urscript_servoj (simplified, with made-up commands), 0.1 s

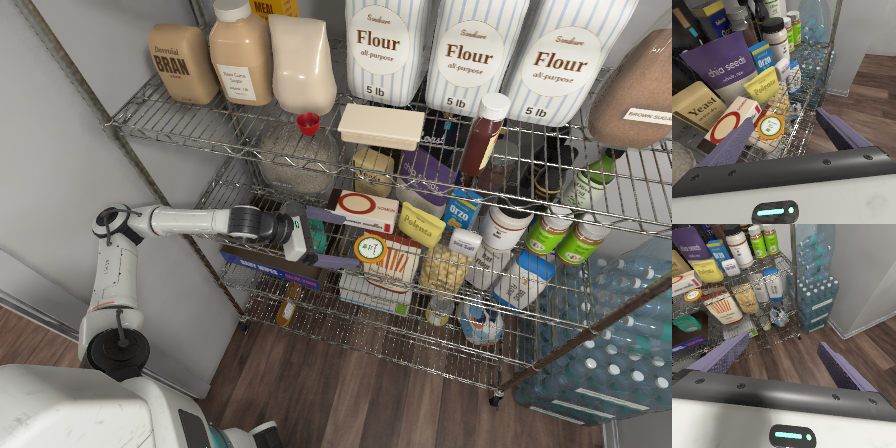R joints 5 61 23 137 -102 81 30, 437 -284 1049, 66 36 -66, 26 -93 -24, 128. L joints 49 83 -41 123 -113 52 29, 541 332 1041, 77 -19 -61, -26 -96 -3, 116. Torso joints 346. Camera 330 -94 1782, 24 53 -81, 88 -47 -5
right: servoj([0.0799, 1.0685, 0.3983, 2.3983, -1.7816, 1.4199, 0.5162])
right: rq_move(0)
left: servoj([0.8547, 1.4532, -0.7129, 2.1488, -1.9784, 0.9089, 0.4999])
left: rq_move(24)
set_torso([0.346])

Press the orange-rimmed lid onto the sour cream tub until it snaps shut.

left: servoj([0.7765, 1.3545, -0.7636, 2.1062, -2.2683, 0.9186, 0.7321])
